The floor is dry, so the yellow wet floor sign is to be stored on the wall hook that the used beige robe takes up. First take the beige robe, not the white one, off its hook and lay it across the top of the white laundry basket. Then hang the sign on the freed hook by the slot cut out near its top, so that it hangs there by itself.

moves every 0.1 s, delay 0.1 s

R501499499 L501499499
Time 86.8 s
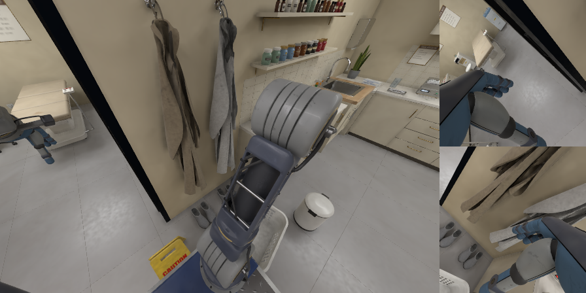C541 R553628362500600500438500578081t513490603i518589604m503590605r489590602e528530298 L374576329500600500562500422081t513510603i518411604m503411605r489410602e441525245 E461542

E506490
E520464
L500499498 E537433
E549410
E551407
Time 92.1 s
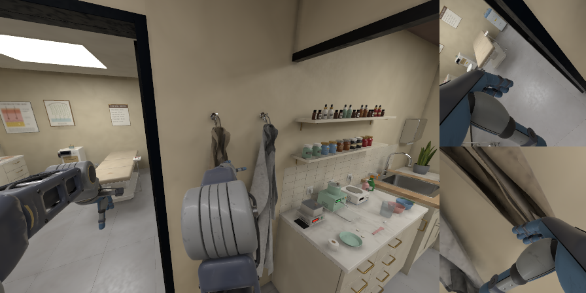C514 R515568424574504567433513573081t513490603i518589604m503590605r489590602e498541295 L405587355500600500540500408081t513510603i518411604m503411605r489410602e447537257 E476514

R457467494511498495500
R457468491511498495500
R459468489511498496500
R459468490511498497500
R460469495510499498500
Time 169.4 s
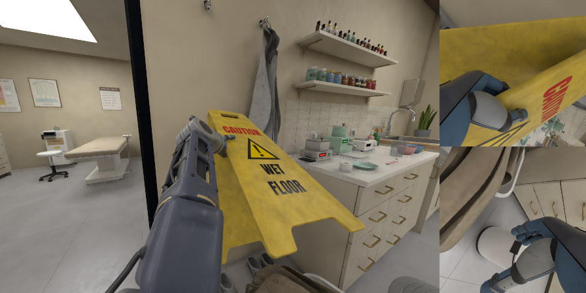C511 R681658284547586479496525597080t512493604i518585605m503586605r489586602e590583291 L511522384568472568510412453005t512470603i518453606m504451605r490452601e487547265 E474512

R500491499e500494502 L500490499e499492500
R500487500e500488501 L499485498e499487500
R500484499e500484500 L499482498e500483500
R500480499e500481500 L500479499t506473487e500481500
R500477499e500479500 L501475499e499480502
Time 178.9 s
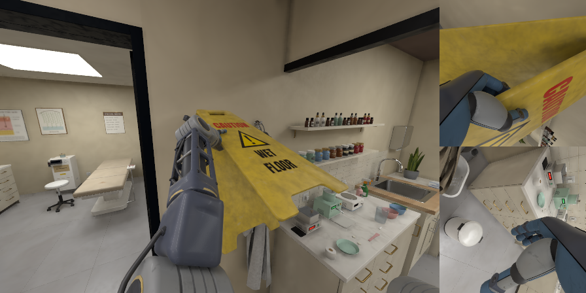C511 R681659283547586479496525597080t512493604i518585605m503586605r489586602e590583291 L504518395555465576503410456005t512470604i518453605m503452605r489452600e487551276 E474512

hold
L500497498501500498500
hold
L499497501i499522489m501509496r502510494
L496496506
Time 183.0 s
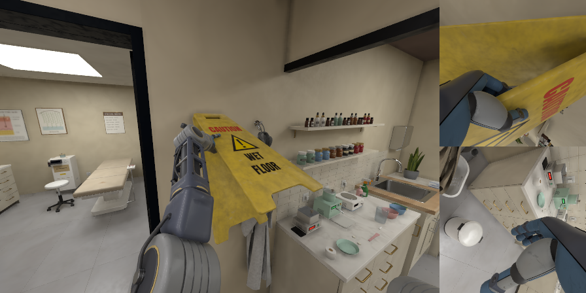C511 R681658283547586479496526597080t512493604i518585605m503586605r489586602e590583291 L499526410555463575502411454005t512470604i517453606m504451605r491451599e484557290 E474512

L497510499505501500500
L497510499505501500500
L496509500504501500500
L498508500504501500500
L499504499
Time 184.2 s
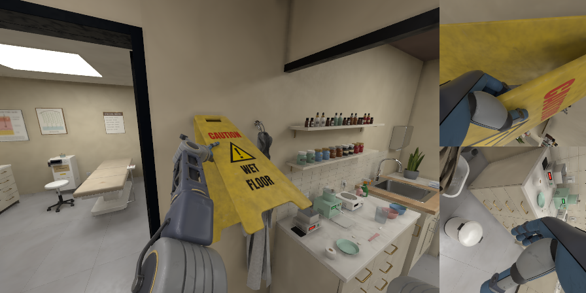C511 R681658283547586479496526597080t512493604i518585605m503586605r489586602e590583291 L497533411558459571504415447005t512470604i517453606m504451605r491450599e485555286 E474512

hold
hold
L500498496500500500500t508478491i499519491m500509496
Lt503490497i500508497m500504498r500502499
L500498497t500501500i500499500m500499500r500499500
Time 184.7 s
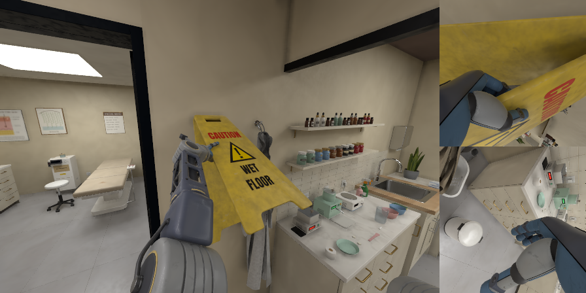C511 R681658283547586479496526597080t512493604i518585605m503586605r489586602e590583291 L497533411558460571505415448006t513470604i517453606m504451605r491450599e485555286 E474512

Lt500503500i500497500m500497500r500497500
Lt500505500i499496500m500496500r500497500
Lt500514500i500484499m500491499r500490501
Lt500516500i500484498m500488499r500482502
Lt500510500i500489499r499485502
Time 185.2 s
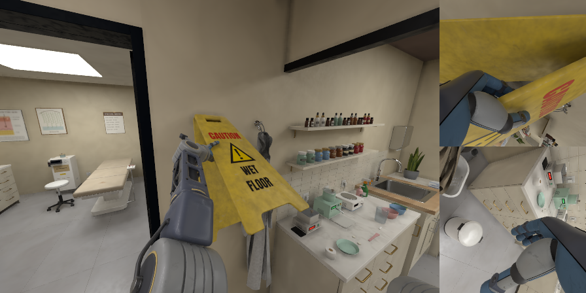C511 R681658284547586479496525597080t512493604i518585605m503586605r489586602e590583291 L497533411558459571504415447030t512482604i518439606m504441605r490438601e485555286 E474512

Lt500503500i500497500m499495500r499495501
Li500501500m499499500r499504500
Li500502500
Li500501500
hold
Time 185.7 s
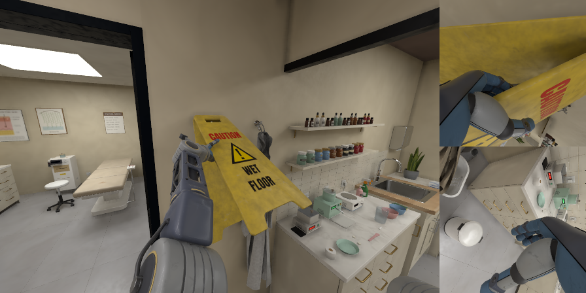C511 R681659284547586479496525597080t512493604i518585605m503586605r489586602e590583291 L497533411558459571504415447037t512485604i517436605m503436605r489435602e485555286 E474512

hold
L494501490t500504500i500496500m500496500r500496500
L488503482t500512500i500488500m500489500r500488500
L482506473
L478509466
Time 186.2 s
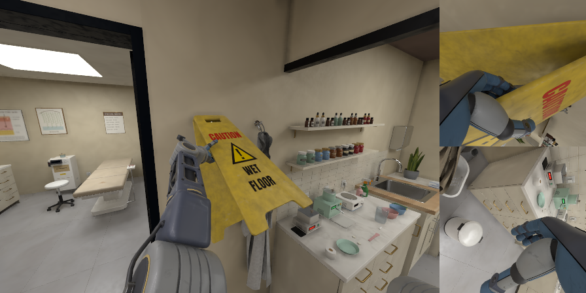C511 R681658283547586479496525597080t512493604i518585605m503586605r489586602e590583291 L494534406558459571504415447050t512491604i517429605m503429605r489429602e484550278 E474512

L475510463
L475510463
L475510463e466480460
L477509465e457482462
L481507473e455487470
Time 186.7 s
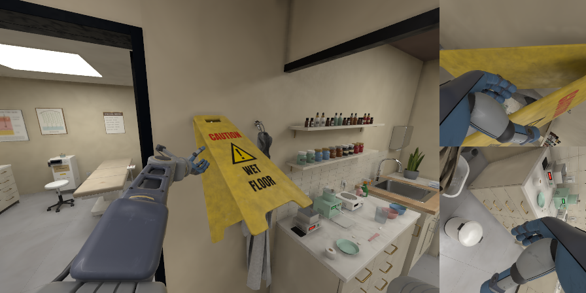C511 R681658284547586479496525597080t512493604i518585605m503586605r489586602e590583291 L481540387557459571504415447060t512497604i517424605m503425605r489424602e468539257 E474512

L487506481e452492479
L493503490e466496489
Le487499497
hold
hold
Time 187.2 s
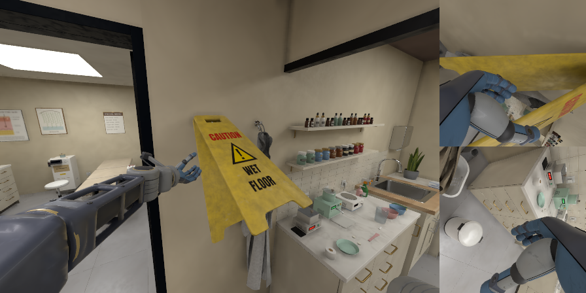C511 R681658284547586479496525597080t512493604i518585605m503586605r489586602e590583291 L476543381558459571504415447060t512497604i517424605m503425605r489424602e454537252 E474512

hold
hold
hold
L500499499
hold
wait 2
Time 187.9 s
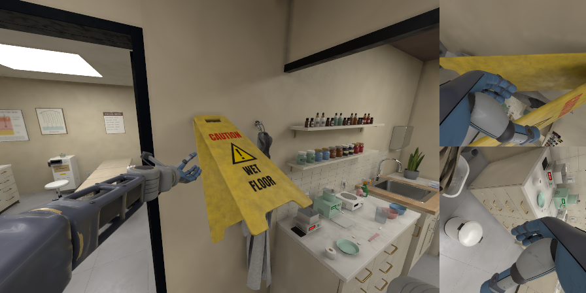C511 R681658284547586479496525597080t512493604i518585605m503586605r489586602e590583291 L476543381558459571504415448060t512497604i517424605m503425605r489424602e455537252 E474512

E492507
E469529
E436560
E403591
E381612
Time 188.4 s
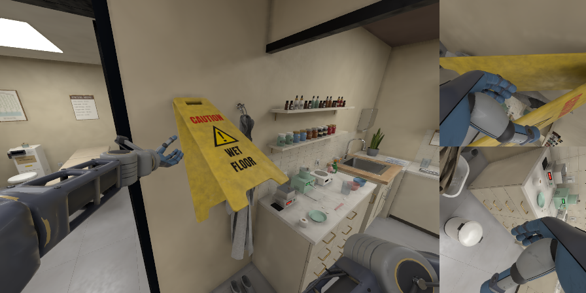C526 R657652332551586493469525592080t512493604i518585605m503586605r489586602e568577314 L434536369536459584518415451060t512497604i517424605m503425605r489424602e449531239 E458527

E374618
E386607
E413581
E449548
hold
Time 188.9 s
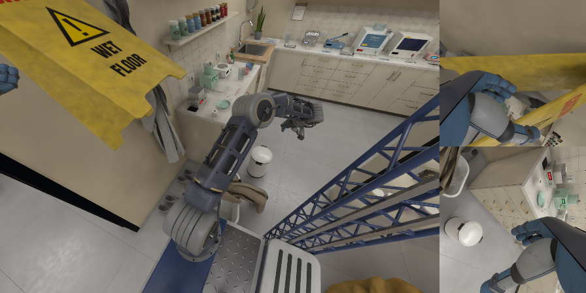C552 R590642398548586517430525567080t512493604i518585605m503586605r489586602e519567341 L374526327493459591539415465060t512497604i517424605m503425605r489424602e449520219 E430553

hold
hold
hold
hold
hold
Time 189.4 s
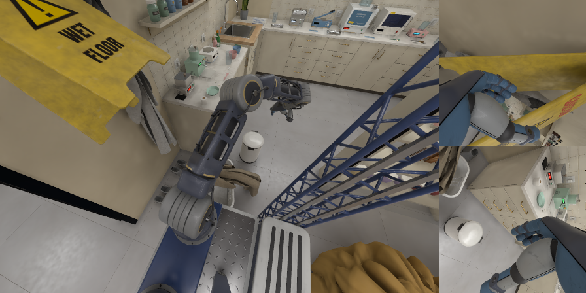C554 R585641401548586519428525565080t512493604i518585605m503586605r489586602e516566342 L372525324490459591540415466060t512497604i517424605m503425605r489424602e449520218 E428554

hold
hold
hold
hold
hold
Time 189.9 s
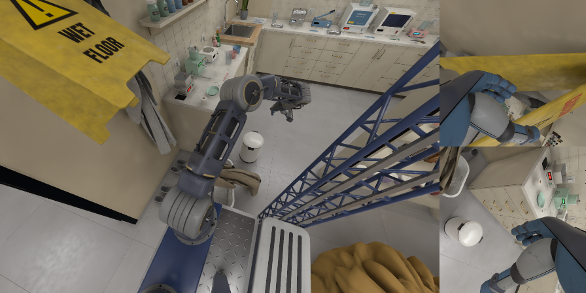C554 R585641401548586519428525565080t512493604i518585605m503586605r489586602e516566342 L372525324490459591540415466060t512497604i517424605m503425605r489424602e449520218 E428554

done
